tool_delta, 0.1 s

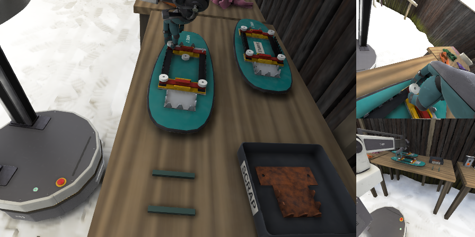R 15 417 754, 0 100 0, -42 0 91, 20, tips 14 29 121, 24 63 123, 6 65 123, -8 28 64, -17 31 56. Base. Camera 1338, 8 73 68, 99 -10 0

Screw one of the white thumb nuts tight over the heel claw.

R500501500500500556485t502509497i499497499m500495499r500500498l500500500 B500500500
